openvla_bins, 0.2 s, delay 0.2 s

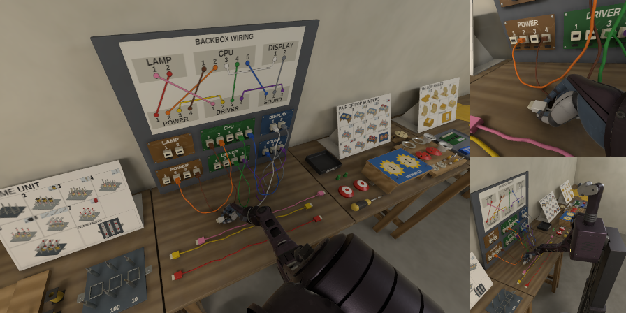R -47 266 822, -69 64 33, -31 -68 66, 8, tips 14 24 104, 13 52 105, 5 36 59, -8 34 52, -17 33 48. Base. Head -40 43. Camera 1627, 0 -73 -68

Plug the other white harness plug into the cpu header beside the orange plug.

129 127 125 128 129 129 0 128 130 128 128 126 128 128 128 127 128 128 127 128 128 127 128 128 128 128 128
